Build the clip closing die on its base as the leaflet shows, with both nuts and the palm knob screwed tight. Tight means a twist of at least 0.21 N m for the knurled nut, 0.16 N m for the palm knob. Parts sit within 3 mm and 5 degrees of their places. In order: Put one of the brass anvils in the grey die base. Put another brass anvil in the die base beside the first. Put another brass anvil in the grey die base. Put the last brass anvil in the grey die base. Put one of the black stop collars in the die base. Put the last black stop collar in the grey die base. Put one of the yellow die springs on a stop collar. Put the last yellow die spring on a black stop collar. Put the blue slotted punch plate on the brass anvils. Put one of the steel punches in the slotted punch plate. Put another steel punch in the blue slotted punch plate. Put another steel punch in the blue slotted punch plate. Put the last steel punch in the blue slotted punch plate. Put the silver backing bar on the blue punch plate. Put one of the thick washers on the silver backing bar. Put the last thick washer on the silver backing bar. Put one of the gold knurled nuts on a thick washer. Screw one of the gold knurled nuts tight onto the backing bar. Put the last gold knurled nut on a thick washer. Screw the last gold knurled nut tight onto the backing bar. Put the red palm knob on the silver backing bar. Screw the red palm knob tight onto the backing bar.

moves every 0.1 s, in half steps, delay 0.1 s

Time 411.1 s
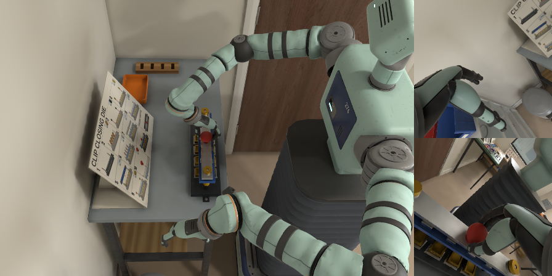C552 R513761455500600500600500494039t513512605i520564606m505564606e540698501 L500718339500600500600500504080t513510603i518411604m503410605e583655299

R502498502500518500500t501516497i499492498m500491497
R502498502500550500500t502518496i499491498m499490497
R503498504498586500500t502519496i499490498m499489497e522504563
R503498504498604500500
R503498504500608500500
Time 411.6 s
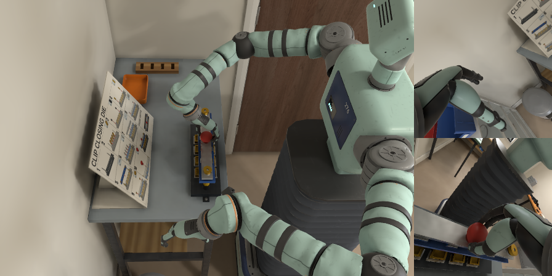C552 R513761455500600500585500448036t513514604i520563605m505563605e545699514 L499718339500600500600500504080t513510603i518411604m503410605e583655299

R501498504498610500500
R501498504498610500500
R503498504498608500500
R501498506498608500500
R503498506498606500500
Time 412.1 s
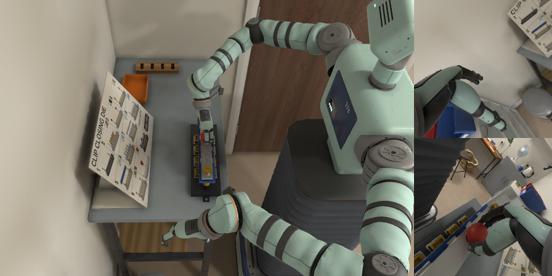C552 R513761455500600501499501400036t513514604i520563605m505563605e557698533 L500718339500600500600500504080t513510603i518411604m503410605e583655299

R505500503498600500500e527506525
R507500503498600500500e535548512
R505498503500606500500
R503498504500610500500
R502498502500610502500
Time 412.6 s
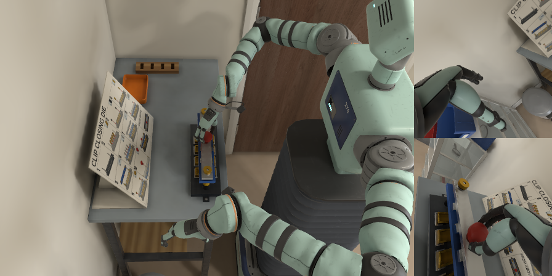C552 R513761455501600500416501445036t513515604i520564605m505564605e564708534 L499718339500600500600500504080t513510603i518411604m503410605e583655299

R502498502500610502500t501517497
R502498502500610502500
R502498502502610502500
R504498501504608499500e529602368
R504498501504576499500
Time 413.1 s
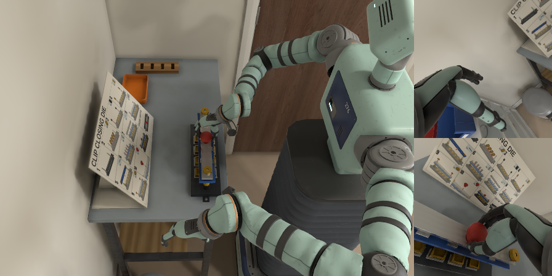C552 R512761455500600498410501545036t514514605i520563605m505562605e567732509 L499718339500600500600500504080t513510603i518411604m503410605e582655299

hold
R504498501502506502500
hold
Rt500517497i499492499m500491498
Rt500508499i499496500m500496499
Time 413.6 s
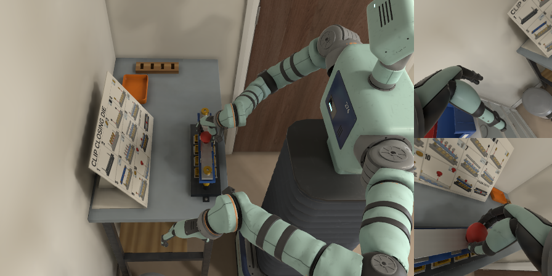C552 R512761455500600499423500564036t513514605i520563605m505562605e569736503 L500718339500600500600500504080t513510603i518411604m503410605e583655299

Rt499500500i500501500m500501500
R502498502500496500500t500499500
R502498502500492500500t500498500i500501500m500501500
R502498502500462500500t500498500i500502500m500502500
R502498502500422500500t500496500i500504500m500504500
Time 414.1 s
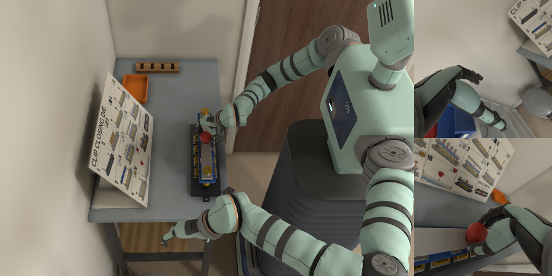C552 R513762455500600500419500559041t513512605i520565605m505565606e567732508 L500718339500600500600500504080t513510603i518411604m503410605e582655299

R503496504500398500500i500505500m500506500
R503496504498390498500i500503500
R502496502498390498500t499499500m501502500
R502494502498388500500
R502494502498388500500
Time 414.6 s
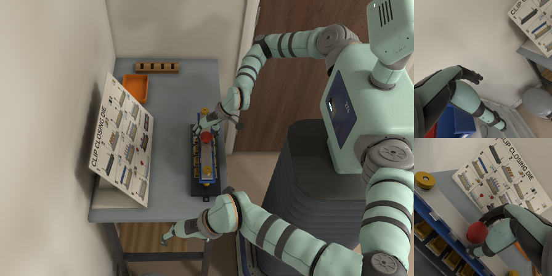C552 R513762455500600501406501467049t513508605i520570605m505571606e564710533 L500718339500600500600500504080t513510603i518411604m503410605e582655299

R500496502498390498500
R498496502498394498500
R496494503498400498500
R496494501498400500500
R500494498496394499500
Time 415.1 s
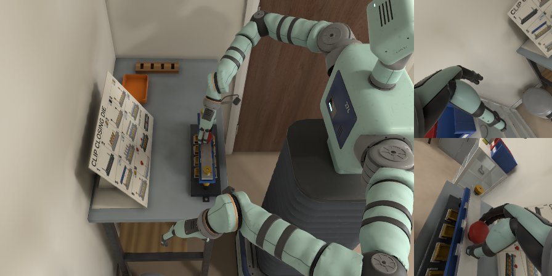C552 R513762456500600502476502403050t512508605i520570605m506571606e557696533 L499718339500600500600500504080t513510603i518411604m503410605e582655299

R504494497498390498500
R504494497498390498500
R502494498500390498500
R502496498500390500500
R504496497500390500500
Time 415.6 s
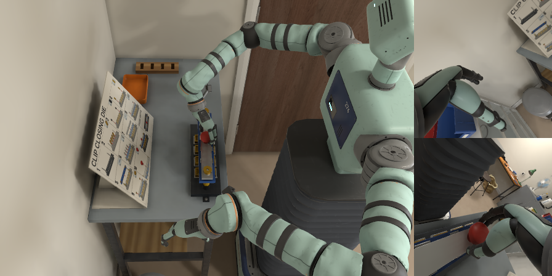C552 R513762456500600499571500430050t512508605i520570605m506571606e545699515 L499718339500600500600500504080t513510603i518411604m503410605e583655299

R504496497502390502500
R502496500502414502500
R502496502502458500500
hold
hold
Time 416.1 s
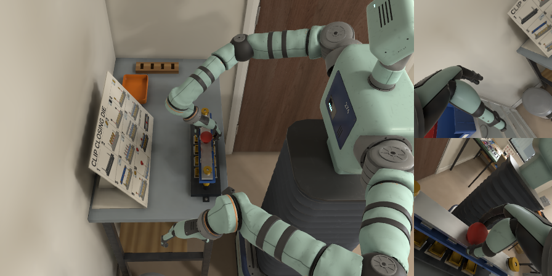C552 R513761455500600499600500492050t512508605i520570605m506571606e540698502 L500718339500600500600500504080t513510603i518411604m503410605e583655299

hold
hold
R502496500t500502500i500497500m500497500
Rt500505500i500495500m500495500
R500496500i500495500m500494500
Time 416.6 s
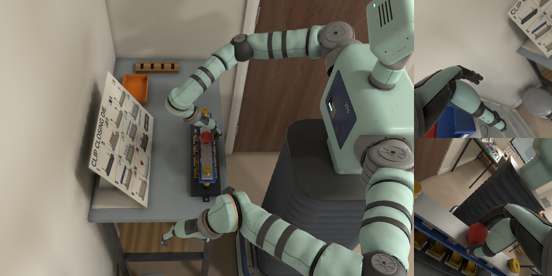C552 R513761455500600500600500492047t513509605i520568605m506569606e540698502 L500718339500600500600500504080t513510603i518411604m503410605e583655299

Rt500504500i500495500m500494500
R502496502500502500500t500504500i500498500m500494500
Rt500504500i499500500m500500499
R500498502500508500500i499498500m500498499
R500498502500520500500t501510498i499494499m499494498
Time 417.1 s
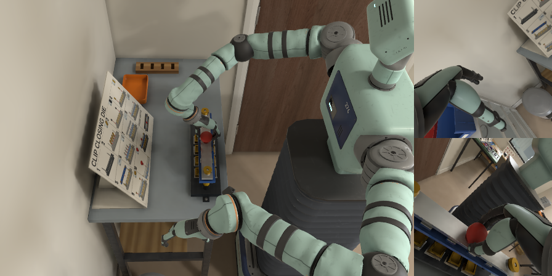C552 R513761455500600500600500490039t512513605i520565606m506565606e540698502 L500718339500600500600500504080t513510603i518411604m503410605e583655299

R502498502500554500500t502516496i499490498m499490497
R502498502500588500500t502517496i499490498m499490497e525502566
R503496504498604500500t502517496i499490498m500490497
R503496504498608500500m500490498
R502496502498610500500
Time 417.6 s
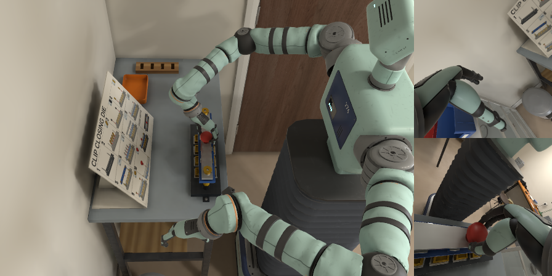C552 R512761455500600500570500429036t512515604i520564605m505563605e547699519 L499718339500600500600500504080t513510603i518411604m503410605e583655299

R500496502498610500500
R501498504498608500500
R503498504500606500500
R503498504500602500500
R504498501498596500500e527508525
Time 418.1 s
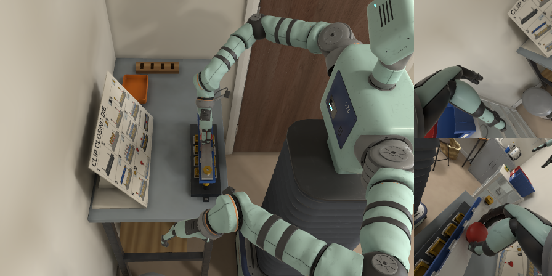C552 R512761455500600502476502403036t513515604i520564605m505563605e557695534 L500718339500600500600500504080t513510603i518411604m503410605e583655299

R506498501498598500500
R504498501498604500500e529570494
R502498502498608502500
R502498502500610502500
R502498500500610502500t500517497
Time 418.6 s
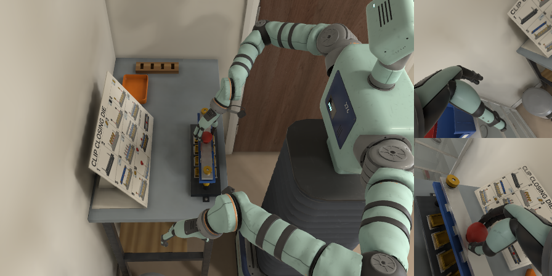C552 R512762456501600499407501464036t513515604i520564605m505563605e563711531 L500718339500600500600500504080t513510603i518411604m503410605e583655299

R502498500502610502500
R502498500502610500500
R502496500502606500500
R502496500502574502500
R504498499502530502500t503519496
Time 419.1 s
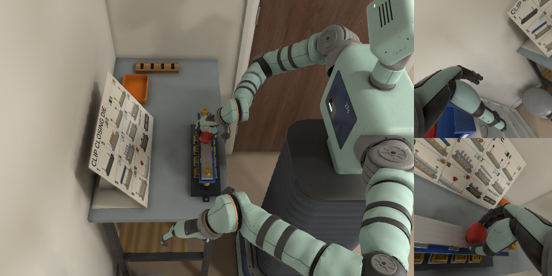C552 R512761455501600498419501559036t511514604i520563605m505563605e566733506 L499718339500600500600500504080t513510603i518411604m503410605e582655299

hold
hold
Rt503517497i499492499m500492498
R502496500t501508499i500497500m500496499
R502496500500496500500t499500500i500500499m500501500
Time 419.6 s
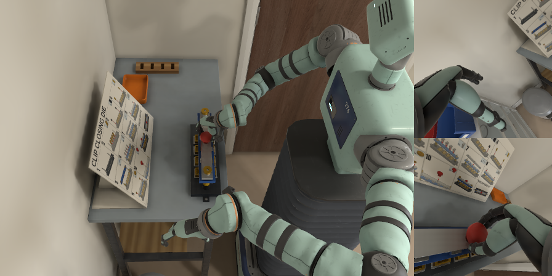C552 R512761455500600499423500564037t511514604i520563605m505563605e566734505 L500718339500600500600500504080t513510603i518411604m503410605e582655299

R502498500500486500500t500499500i500501500
R502498502500452500500t500498500i500501500m500501500
R502496502500414500500t500498500i500502500m500502500
R500496502500394500500t500496500i500503500m500503500e484408607
R501496504498390500500t500496500i500504500m500505500
